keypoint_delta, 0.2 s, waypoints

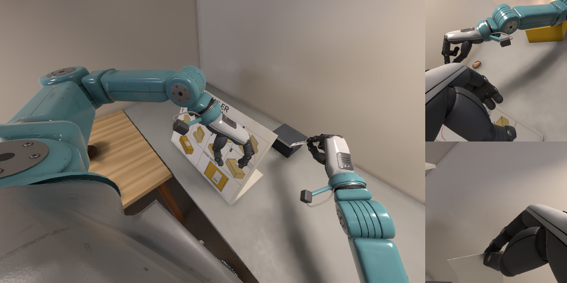R 302 345 307, 1 55 83, 17 -82 54, 0, tips 15 41 124, 19 50 125, 6 44 65. L 50 342 231, 0 97 -23, -100 1 4, 39, tips 15 -20 124, 21 -73 125, 4 -74 125. Base. Head 38 48. Camera 561, 0 74 67, 100 0 0

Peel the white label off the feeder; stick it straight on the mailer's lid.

R521494454480493505483493504t503514495i500486494m500500499 L500500500496500500505500500t500500500i500500500m500500500 B500500500 E499500
